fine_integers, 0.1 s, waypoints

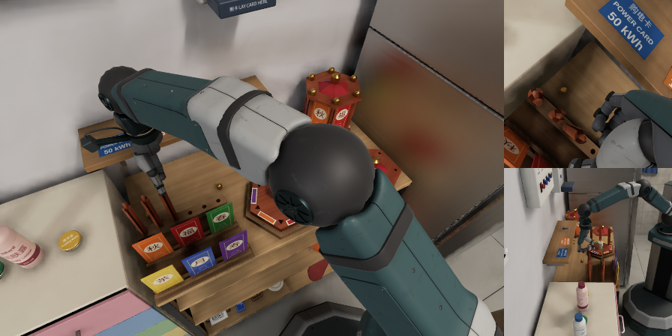R 590 -238 204, -38 47 -79, 49 -62 -61, 21, tips 15 37 124, 23 75 95, 4 71 102. Base. Camera 317 54 730, 13 -58 -80, -98 -20 -1
59019,-23800,20368,-23716,-8300,2844,2130,1492,3653,12418,2338,7482,9525,437,7084,10231,0,0,0

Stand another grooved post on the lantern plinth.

59016,-23776,20347,-23722,-8366,2829,2130,1561,3660,12411,2337,7490,9522,439,7091,10225,13,0,1
